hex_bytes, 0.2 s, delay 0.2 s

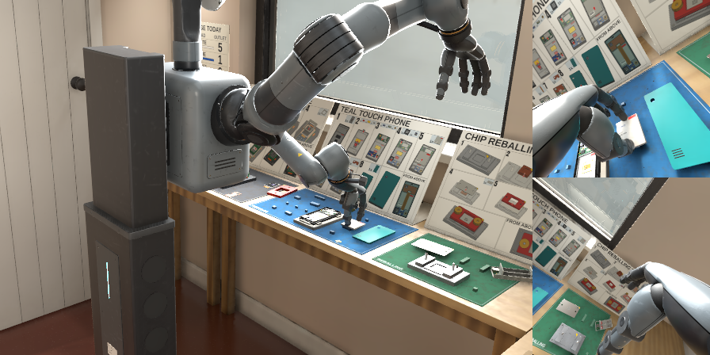R 421 230 1315, 0 100 1, 75 -1 66, 96, tips 17 -13 122, 29 106 123, 6 107 125, -18 107 121. L 260 639 1569, 0 100 0, -58 1 -81, 19, tips 16 -22 124, 26 -70 125, 6 -44 66, -13 -41 58. Base. Camera 667, 1 32 95, 100 -3 0

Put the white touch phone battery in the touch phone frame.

8008008008008008000008008008008008008008008008008008008008077FC7B6800800800F5B8008008008008008008007F37F7800800800800800800
